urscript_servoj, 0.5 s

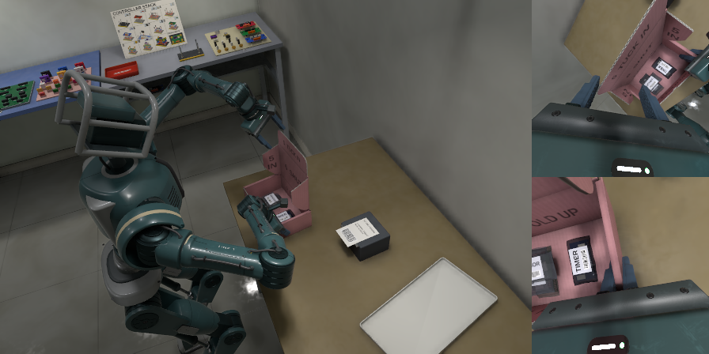R joints 78 38 -104 122 39 -77 93, 438 -114 34, 51 2 -86, 2 -100 0, 9. L joints 110 26 -87 99 85 -87 5, 508 50 309, 46 -7 -89, -83 -38 -40, 70. Torso joints 367. Base. Camera 135 -969 1113, 22 71 -67, 91 -40 -12
servoj([1.3677, 0.6707, -1.8161, 2.1283, 0.6858, -1.3354, 1.6197]) # right
rq_move(234) # right
servoj([1.9263, 0.4500, -1.5234, 1.7296, 1.4820, -1.5172, 0.0921]) # left
rq_move(92) # left
set_torso([0.367])
set_base([0.000, 0.000, 0.0000])

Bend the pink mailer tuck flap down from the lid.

servoj([1.3582, 0.6725, -1.8232, 2.1214, 0.6768, -1.3213, 1.6195]) # right
rq_move(255) # right
servoj([1.9182, 0.3000, -1.6100, 1.4914, 1.4207, -1.4965, -0.3395]) # left
set_torso([0.365])
set_base([0.000, 0.000, -0.0001])
